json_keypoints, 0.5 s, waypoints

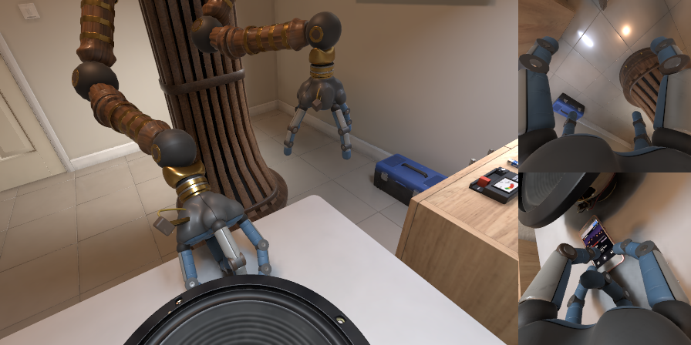R 869 -319 22, 77 3 -64, -64 -3 -77, 0, tips 0 -25 179, 35 -1 181, 0 -26 114, -35 -1 181. L 581 88 60, 0 0 -100, 0 -100 0, 195, tips 0 110 179, 110 0 179, 0 -110 179, -110 0 179. Camera 1152 -404 460, -74 37 -56, 50 86 -8
{"right": {"points": [777.1, -322.8, 98.4, 875.6, -318.4, 29.4, 862.9, -319.1, 14.0], "thumb": [0.0, -24.7, 179.0], "index": [35.5, -0.8, 181.2], "middle": [0.0, -26.2, 113.6], "ring": [-34.9, -1.2, 181.3]}, "left": {"points": [581.0, 87.3, 180.2, 580.7, -20.2, 59.9, 580.6, 195.2, 60.4], "thumb": [0.0, 109.7, 178.8], "index": [109.8, 0.0, 178.8], "middle": [0.0, -109.8, 178.8], "ring": [-109.8, 0.0, 178.8]}}

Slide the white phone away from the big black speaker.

{"right": {"points": [709.8, -262.9, 97.8, 808.0, -258.3, 28.2, 795.2, -259.0, 12.9], "thumb": [0.0, -25.2, 178.9], "index": [29.3, 2.2, 179.1], "middle": [0.0, -26.2, 113.3], "ring": [-30.2, 2.2, 179.9]}, "left": {"points": [580.6, 87.5, 180.4, 580.5, -20.0, 60.3, 580.4, 195.4, 60.6]}}
